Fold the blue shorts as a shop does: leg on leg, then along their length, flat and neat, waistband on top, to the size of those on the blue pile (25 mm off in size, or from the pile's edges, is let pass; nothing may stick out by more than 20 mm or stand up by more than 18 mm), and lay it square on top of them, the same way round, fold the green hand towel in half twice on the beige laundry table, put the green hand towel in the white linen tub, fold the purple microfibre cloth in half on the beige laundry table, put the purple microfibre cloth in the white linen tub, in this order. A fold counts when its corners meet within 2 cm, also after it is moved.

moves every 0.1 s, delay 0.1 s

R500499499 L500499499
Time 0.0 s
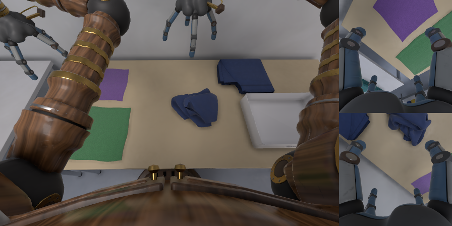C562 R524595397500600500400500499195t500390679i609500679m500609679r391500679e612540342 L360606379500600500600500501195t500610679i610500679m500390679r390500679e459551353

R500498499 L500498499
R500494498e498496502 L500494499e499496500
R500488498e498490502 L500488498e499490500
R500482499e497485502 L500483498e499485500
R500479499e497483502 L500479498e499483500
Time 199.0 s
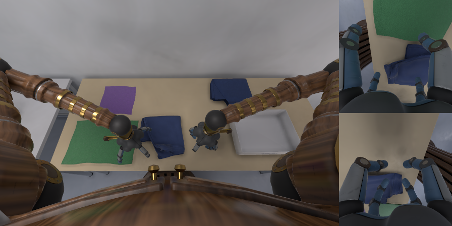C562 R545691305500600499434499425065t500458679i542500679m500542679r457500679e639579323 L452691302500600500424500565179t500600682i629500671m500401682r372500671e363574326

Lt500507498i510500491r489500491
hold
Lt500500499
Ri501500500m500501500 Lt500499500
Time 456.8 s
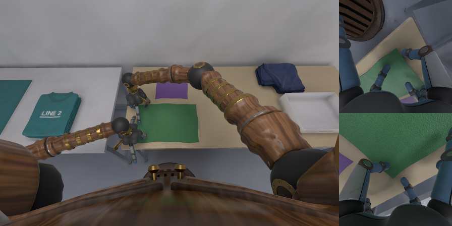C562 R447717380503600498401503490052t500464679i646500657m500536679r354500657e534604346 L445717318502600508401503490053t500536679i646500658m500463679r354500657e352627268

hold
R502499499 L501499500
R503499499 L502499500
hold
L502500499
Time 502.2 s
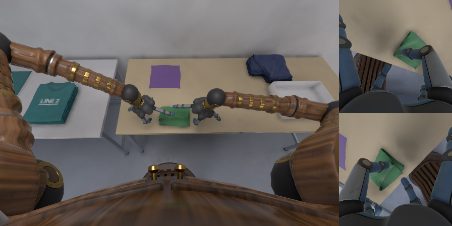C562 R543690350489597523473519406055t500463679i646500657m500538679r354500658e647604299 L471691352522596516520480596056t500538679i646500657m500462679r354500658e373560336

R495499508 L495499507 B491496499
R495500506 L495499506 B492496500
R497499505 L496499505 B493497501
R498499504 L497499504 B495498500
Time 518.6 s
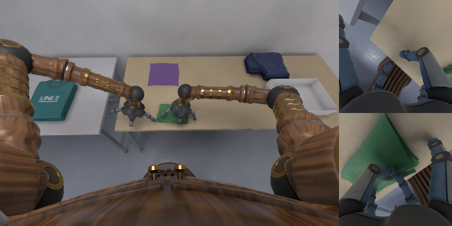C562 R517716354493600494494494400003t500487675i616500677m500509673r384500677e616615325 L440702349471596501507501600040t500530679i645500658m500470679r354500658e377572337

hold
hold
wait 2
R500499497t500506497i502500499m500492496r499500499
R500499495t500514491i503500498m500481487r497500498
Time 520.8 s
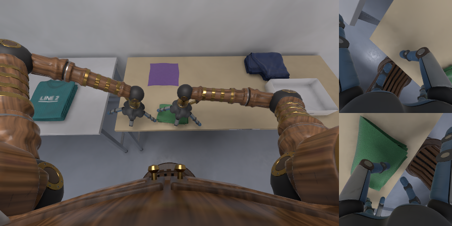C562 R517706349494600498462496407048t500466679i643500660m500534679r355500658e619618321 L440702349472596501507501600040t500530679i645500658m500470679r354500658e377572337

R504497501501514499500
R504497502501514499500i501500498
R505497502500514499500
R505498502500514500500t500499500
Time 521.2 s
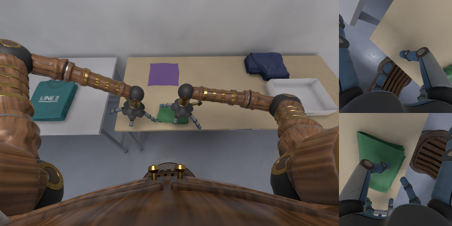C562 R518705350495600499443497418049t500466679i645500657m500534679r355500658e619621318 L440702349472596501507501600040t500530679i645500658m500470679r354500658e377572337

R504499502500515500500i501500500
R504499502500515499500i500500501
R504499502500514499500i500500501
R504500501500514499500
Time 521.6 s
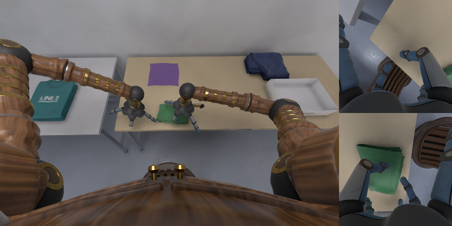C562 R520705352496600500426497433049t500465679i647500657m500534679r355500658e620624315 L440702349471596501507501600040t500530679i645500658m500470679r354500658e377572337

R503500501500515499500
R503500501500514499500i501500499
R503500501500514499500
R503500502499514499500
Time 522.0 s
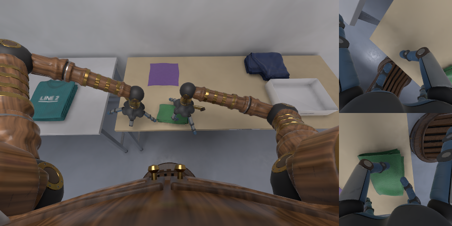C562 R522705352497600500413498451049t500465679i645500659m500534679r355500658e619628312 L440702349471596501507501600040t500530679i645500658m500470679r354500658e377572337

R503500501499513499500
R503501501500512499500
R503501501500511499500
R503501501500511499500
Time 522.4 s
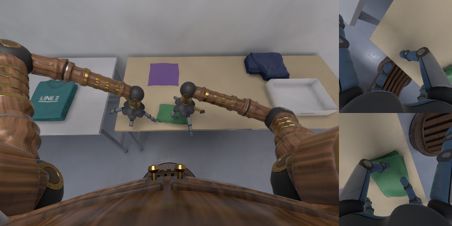C562 R523706353498600500405498470049t500465679i645500659m500534679r355500658e618632309 L440702349471596501507501600040t500530679i645500658m500470679r354500658e377572337

R502501501500510499500
R502501500500509499500
R502501500500508499500
R502501500500507500500
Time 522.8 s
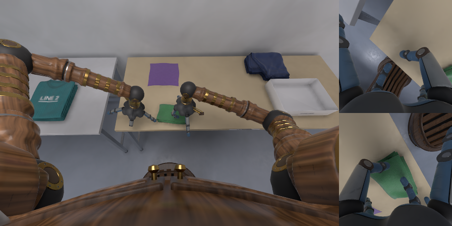C562 R524706354500600499401500485049t500465679i645500659m500534679r355500658e617634307 L440702349471596501507501600040t500530679i645500658m500470679r354500658e377572337

R501500500500504500500
hold
hold
hold
R500500497501501500500
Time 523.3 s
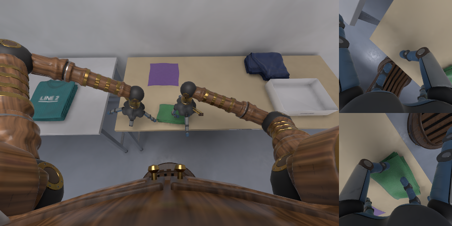C562 R525707354500600499401500490049t500465679i645500659m500534679r355500658e617636306 L440702349471596501507501600040t500530679i645500658m500470679r354500658e377572337

R501500496502502500500m500501500
R501501494502504500500
R500503493503505501500t500499500
R500506493504505501500
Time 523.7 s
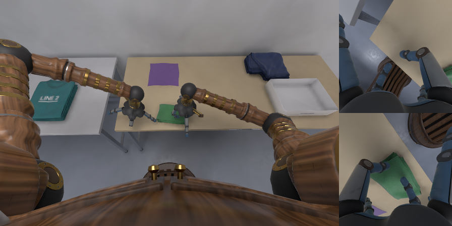C562 R525707353500600501400500494050t500465679i645500659m500535679r355500658e617637304 L440702349471596501507501600040t500530679i645500658m500470679r354500658e377572337

R501508495504506500500m500501500
R501510495503506500500
R501511496504506501500
R500511496504505501500
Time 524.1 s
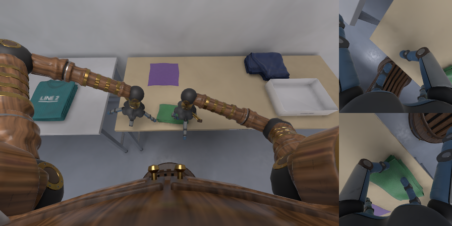C562 R525711351499600507400499502052t500464679i645500659m500536679r355500658e618640299 L440702349472596501507501600040t500530679i645500658m500470679r354500658e377572337

R500510497503505500500
R500510498
R500509499t500501500m500499500
R499505499t500505498i500500499m500493497r501500500
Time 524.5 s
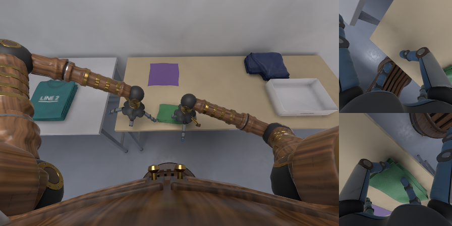C562 R525716351500599511400499509052t500464679i645500659m500536679r355500658e618642295 L440702349471596501507501600040t500530679i645500658m500470679r354500658e377572337

R497501499t500509496i497500503m500488495r504500503
R497500499t500510496i493500506m500485494r508500506
R497500499i492500506r507500505
R497500500t500504499i491500506r505500503
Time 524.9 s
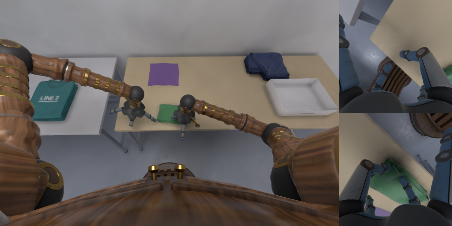C562 R524717351500599511400499509033t500473676i640500663m500526675r363500666e617643295 L440702349471596501507501600040t500530679i645500658m500470679r354500658e377573337

R497499500t500503499i493500505m500496499r502500501
R497499499i492500505r499500499
R497499499t500502500i492500505m500498500r497500498
R497499500t500502500m500498500
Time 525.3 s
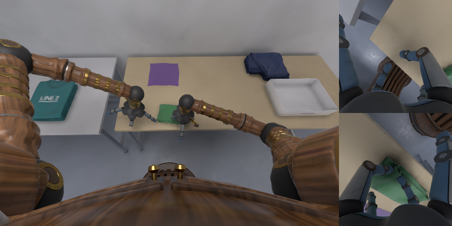C562 R522717351500599511400499509022t500477674i630500670m500519673r375500673e616643296 L440702349471596501507501600040t500530679i645500658m500470679r354500658e377573337

R497499500t500502500i495500503m500498500
R496499499t500502500i496500502m500498500
R496499499t500502500m500498500
R497499499t500502500i498500501m500498500r497500498
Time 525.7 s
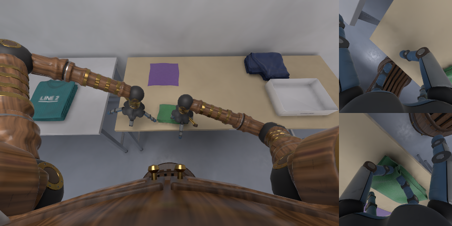C562 R521717351500599511400499509017t500479675i623500674m500517673r374500673e614644297 L440702349471596501507501600040t500530679i645500658m500470679r354500658e377572337

R497498499t500503499i497500501m500497499
R497498499
R497499499t500503499i497500501m500497499
R497499499i497500501
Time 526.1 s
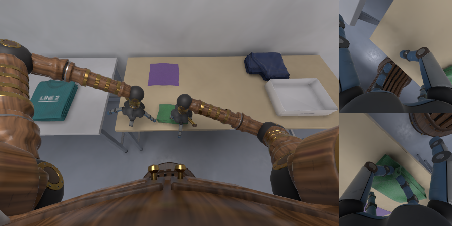C562 R519716351500599511400499509014t500481675i619500676m500515673r374500673e613644297 L440702349471596501507501600040t500530679i645500658m500470679r354500658e377572337

R497499499
Rt500503499m500497499
hold
hold
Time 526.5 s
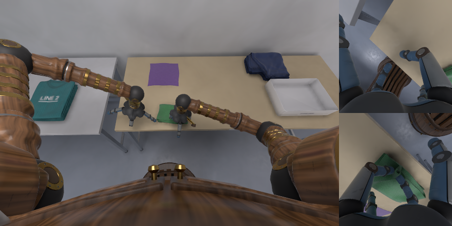C562 R518716351500599511400499509013t500482675i616500677m499515674r374500673e612644298 L440702349471596501507501600040t500530679i645500658m500470679r354500658e377572337

Rt500503499m500496499
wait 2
R500497500t500504499m501495498
R501495501
R503495501t500505498
R505496501m501494497
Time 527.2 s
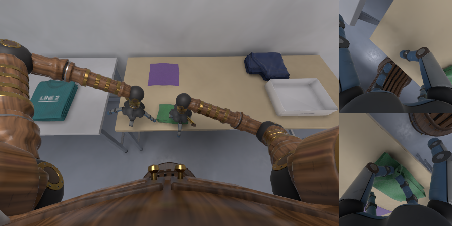C562 R519715352500599511400499509013t500482676i616500677m499515674r374500673e612644298 L440702349471596501507501600040t500530679i645500658m500470679r354500658e377572337

R507498502
R508499503
R509500502
R508501502
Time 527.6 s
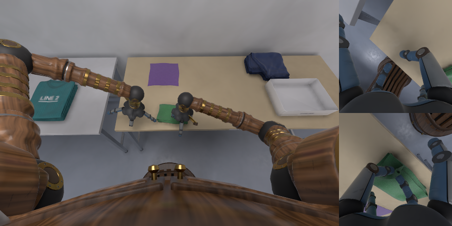C562 R521714353500599511400499509012t500482676i616500677m499514674r374500673e614643298 L440702349472596501507501600040t500530679i645500658m500470679r354500658e377572337

R507502502
R505502501t500505498
hold
hold
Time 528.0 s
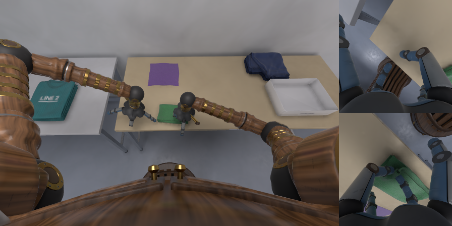C562 R524715354500599511400499509012t500482676i616500677m499514674r374500673e616642297 L440702349471596501507501600040t500530679i645500658m500470679r354500658e377572337

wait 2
R502500499t500507496m501491496
R504500499t500509495m501489494
R507499499m501488494
R508499499t500508496
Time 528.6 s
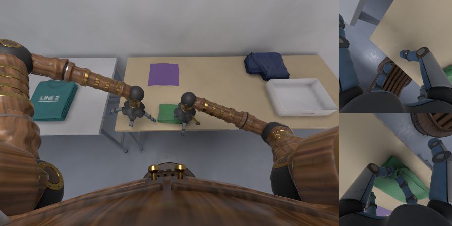C562 R525716354500599511400499509006t500486675i616500677m498511673r374500673e617642296 L440702349471596501507501600040t500530679i645500658m500470679r354500658e377572337

R508500499
R508500498
R507500499
R506500500t500507496m502490494
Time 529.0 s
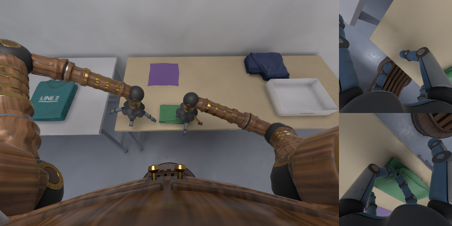C562 R529716353500599511400499509005t500486675i616500677m498511673r374500673e619641295 L440702349471596501507501600040t500530679i645500658m500470679r354500658e377572337

hold
hold
hold
hold
R500499497t500510494i501500500m502486491r496500497
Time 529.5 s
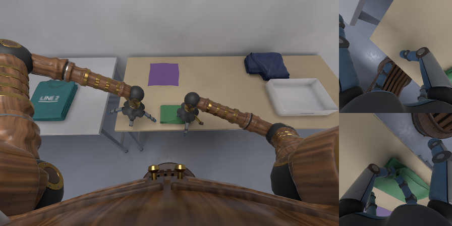C562 R530716353500599511400499509005t500486675i616500677m498511673r374500673e620641294 L440702349471596501507501600040t500530679i645500658m500470679r354500658e377572337

R500499495t500518488i502500499m502475482
R500500494t500521486i501500500m502472479
R501500494m502472479r496500497
R503500496i499500500m502472478
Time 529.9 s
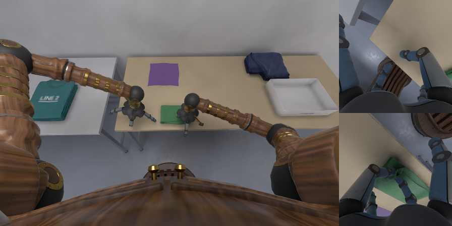C562 R530716352500599511400499509002t500488675i617500676m498510673r375500674e621641294 L440702349471596501507501600040t500530679i645500658m500470679r354500658e377572337

R505500498m502472479r494500496
R506499499t500514491i507500496m502480486r494500496
R506499499t500500499i517500491m502498498r488500492
R506499499t500488504i523500486m502514505r482500487
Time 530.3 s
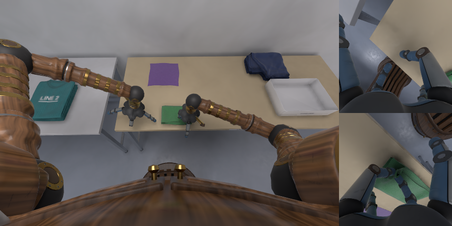C562 R532716351500599511400499509003t500487675i620500675m498510673r375500673e622641292 L440702349471596501507501600040t500530679i645500658m500470679r354500658e377572337

R506498499t500490504i519500487m502514506
R507496498t500485503i514500489m502519505r492500494
R507494498t500495501m501508502r495500495
R506491499t500494500m500507500r495500495
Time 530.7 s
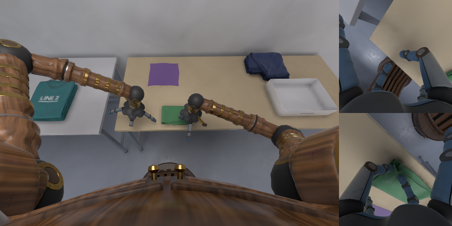C562 R535715351500599511400499509034t500472679i644500659m500527679r359500662e625639291 L440702349471596501507501600040t500530679i645500658m500470679r354500658e377572337

R504488499t500499500m500502500
R503486499t500493500m500507500
R502485499t500493500m500507500
R501485499
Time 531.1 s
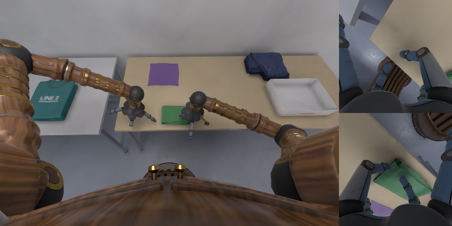C562 R536710351500599511400499509045t500467679i646500658m500532679r354500657e627638291 L440702349471596501507501600040t500530679i645500658m500470679r354500658e377572337

R500488499
R500493499
hold
hold
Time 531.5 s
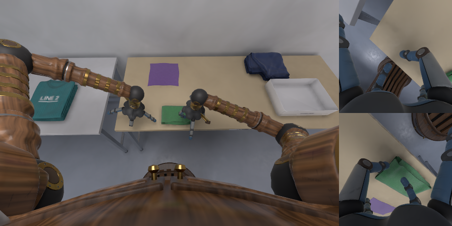C562 R536705351500599511400499509053t500463679i646500658m500536679r354500657e628636292 L440702349471596501507501600040t500530679i645500658m500470679r354500658e377573337

hold
R499500499t500501500 L504498501501498500500
R499502498 L508497503501497499500m500501499
R498503497500499499500t500504498i499500501m500495498r502500502 L512497505500496498500t500497499i499500501m500506498r502500501
R498503496t500503500i501500500m500498500r500500501 L514497506500495497500t500498500i501500500m500502500r500500499
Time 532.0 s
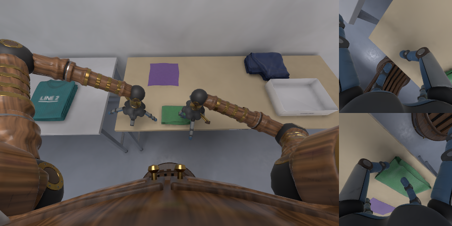C562 R536706351500599511400499509053t500464679i646500658m500536679r354500657e627637292 L442702350472596501504500600039t500530679i645500658m500471679r354500658e378573338

R498504495500499499500t500504498i499500501m500495498r501500501 L517497507500494496500t500498499i500500501m500504498r500500501
R498504494500498499500t500510496i495500504m500486494r506500505 L518497508501493495500t500493497i494500505m500510495r503500503
R497504494500498498500t500501501i500501500m500498501r500500499 L520497509501493495500t500500501i499500500m500501500r499500500
R497505495t500503499i501500499m500494498r498500498 L522497510500492495500t500496499i500500499m500506498r502500502e508506504
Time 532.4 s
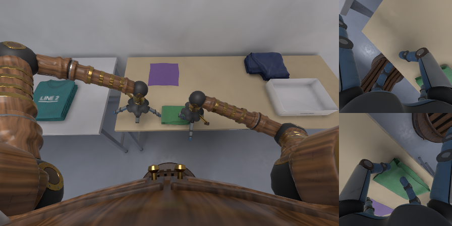C562 R535708349501599511400500507039t500470676i642500661m500529676r359500662e626637292 L449701353477597499495500600029t500525677i644500660m500477676r356500659e379575338

R497505495500499498500t500496503i506500495m500506504r493500494 L523498511500491495500t500502502i507500494m500495503r498500498
R498505494500498498500t500501500m500500501 L525499511501491495500t500499499i506500494m500501500r500500499
R497505494t500509496i501500499m500488494r497500497 L526500512501491495500t500492496i503500498m500510495r504500503
R497504495500499499500t500503501i502500498m500498501r496500497 L526501512502490495500t500501501i504500496m500498501r498500499
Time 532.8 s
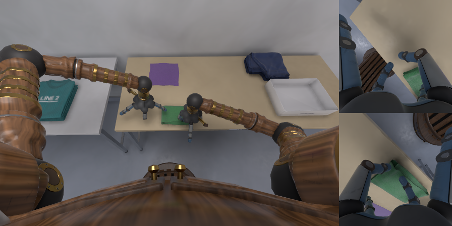C562 R534711347504599511400503505039t500470678i644500660m500529678r358500661e625637294 L460700358485599497482501598028t500525678i642500661m500477677r356500659e382579339

R498504495500498499500t500502500i501500499m500496499r498500498 L527503512502489496500t500497499i502500498m500504498r501500501
R498504495500498499500t500507497i498500501m500489495r501500500 L528504514502489497500t500504503i503500497m500494504r497500498
R498503497t500499501i504500497m500502502r496500497 L528507513502490497500t500499500i501500499m500500501r499500499e519514507
R499502497500500499500t500504498i502500498m500495498r497500498 L527508512502490496500t500492496i495500504m500511494r505500504e518513506
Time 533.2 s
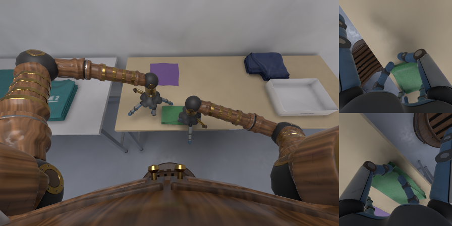C562 R533713345505599511400505502022t500477676i641500662m500520675r359500662e624638294 L472702364491600496466500594021t500521677i644500659m500481676r356500659e388585341

Rt500495503i507500494m500509505r493500494 L526509511502490496500t500501501i501500499m500498501r499500499
Rt500501500i504500497m500498500r497500497 L524509511502490496500t500497499i498500502m500504498r502500502
Rt500496503i505500496m500506504r498500498 L521510509502490497500t500504503i504500497m500493505r497500497
Rm500504502r499500499 L519511508502491497500t500500501i501500499m500499501r499500499
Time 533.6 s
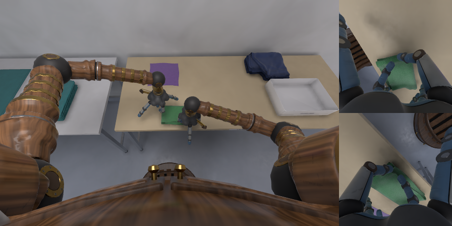C562 R533713345506599511400506502025t500477677i644500660m500522677r355500659e623638294 L484705369497600497452501588017t500520677i644500659m500483675r356500659e396591343

L516512506502493497500t500493497i497500503m500510495r504500503
L514513505502494498500t500499500i501500499m501500500r499500499
Ri502500498 L511514503501495500500t500494497i497500502m500508496r503500502
L508515503501496500500t500504503i503500498m500493505r496500497
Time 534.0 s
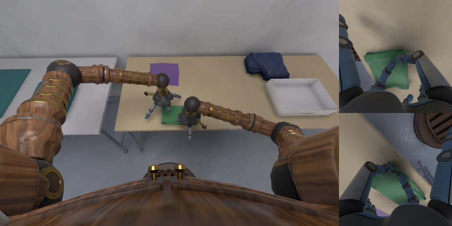C562 R533713345506599511400506502031t500475679i644500659m500525679r354500658e623638294 L492711373500600499442501581009t500516676i643500660m500487674r358500660e401598343

L507513502501496500500t500501501i501500499m500498501r498500499
L505510501500497500500t500504503i503500497m500493504r497500498e510506501
R499499499 L502505500t500503502
L500502499m500495503
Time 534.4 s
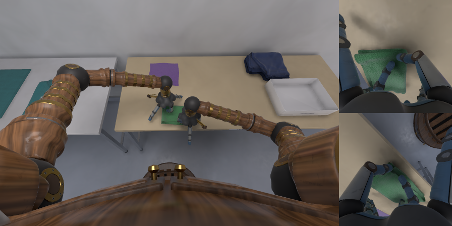C562 R533713345506599511400506502031t500474679i644500659m500525679r354500658e623638294 L495717374500600499437501578014t500517677i645500659m500484676r354500658e406602343

Lt500504502
Lm499495503
Lt500505502m499494503
Lm499494504
Lt500505503m499493504
R500501499 Lt500506503
R499503500 Lm499492503
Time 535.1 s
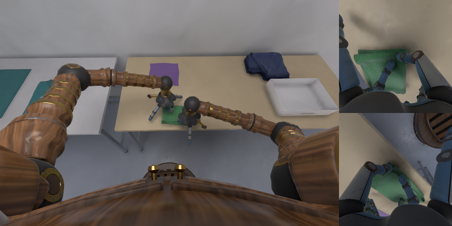C562 R533713345506599511400506502031t500474679i644500659m500525679r354500658e623638295 L495717374500600499437500578016t500518678i646500657m500483678r355500658e407602344

R499505500 L500502499
R499506500 Lt500506503
R499506499 Lm500491504
R499505499 Lt500507503
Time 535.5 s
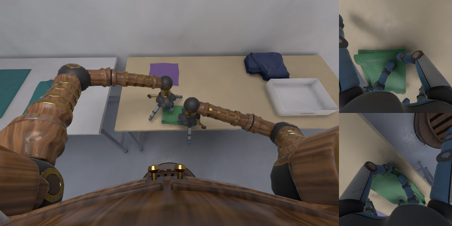C562 R533716345506599511400506502031t500474679i644500659m500525679r354500658e623639295 L495717374500600499437500578017t500518678i646500657m500482678r355500658e407602344

R499503500t500503499i502500498m500496499
R498501500t500508496i499500501m500489495r504500504 Lm499490504
R497500500t500513494i495500504m500482491r507500506
R497500499t500512494i492500507m500483490r508500506
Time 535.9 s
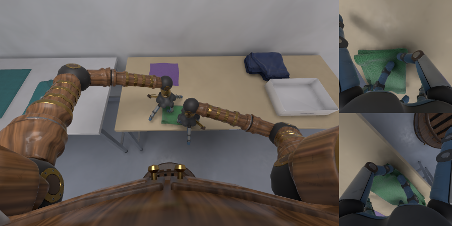C562 R532717345506599511400506502018t500480676i643500661m500518676r356500660e622639295 L495717374500600499437500578018t500519678i646500657m500481678r355500658e407602344

R497500499i491500507m500489494r508500506 Lt500507503m499490504
R496499499i492500506m500495498r508500506
R496499499i492500505r508500505
R497499499t500502500i494500504r508500505 Lt500508504
